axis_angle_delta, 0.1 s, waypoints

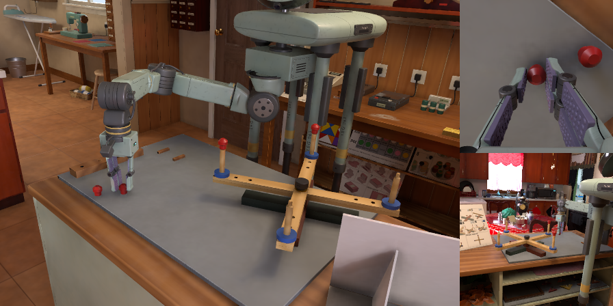R 769 -20 44, 0 0 -100, 59 -80 0, 24. Base. Camera 1207 828 556, -64 -65 -41, -72 69 4

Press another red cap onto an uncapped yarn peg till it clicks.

position: 0.0 0.0 0.0; rotation: -0.59 -0.68 -0.43 0.4; gripper: 0.0
base: 0.0 0.0 0.0
